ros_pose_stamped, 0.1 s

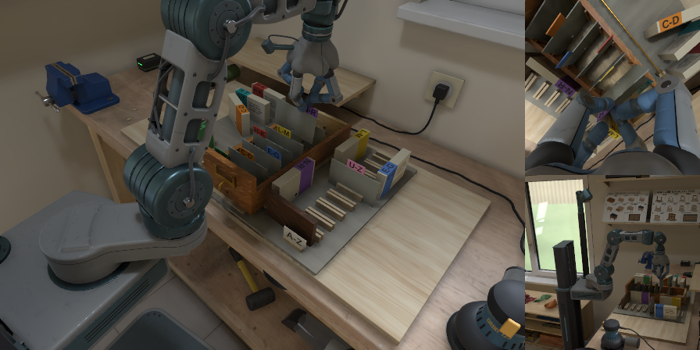R 561 -167 192, 3 6 -100, 99 -16 2, 0, tips 0 -9 156, 21 0 124, 0 7 156, -21 0 124. Base. Camera -105 -494 604, 63 42 -65, 57 -82 2
pose: {position: {x: 0.5610, y: -0.1670, z: 0.1916}, orientation: {x: -0.762, y: -0.647, z: -0.033, w: 0.013}}
gripper: {position: 0.0000}
thumb: {thumb_x: 0.0000, thumb_y: -0.0091, thumb_z: 0.1564}
index: {index_x: 0.0208, index_y: 0.0000, index_z: 0.1242}
middle: {middle_x: 0.0000, middle_y: 0.0071, middle_z: 0.1564}
ring: {ring_x: -0.0208, ring_y: 0.0000, ring_z: 0.1242}
base: {forward: 0.0000, left: 0.0000, turn_left: 0.000}

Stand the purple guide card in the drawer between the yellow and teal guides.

pose: {position: {x: 0.5652, y: -0.1676, z: 0.1905}, orientation: {x: -0.759, y: -0.650, z: -0.039, w: 0.014}}
thumb: {thumb_x: 0.0000, thumb_y: -0.0027, thumb_z: 0.1532}
index: {index_x: 0.0208, index_y: 0.0000, index_z: 0.1248}
middle: {middle_x: 0.0000, middle_y: -0.0033, middle_z: 0.1504}
ring: {ring_x: -0.0208, ring_y: 0.0000, ring_z: 0.1248}
